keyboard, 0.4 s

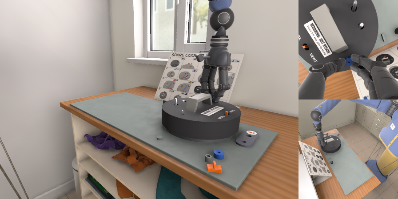R 240 175 671, 0 100 3, -25 -3 97, 13, tips 0 -19 177, 15 16 178, -15 17 178. Base. Camera 278, 0 27 96, 100 1 0

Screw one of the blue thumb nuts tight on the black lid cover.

> a1 w1 k2 e41 x12
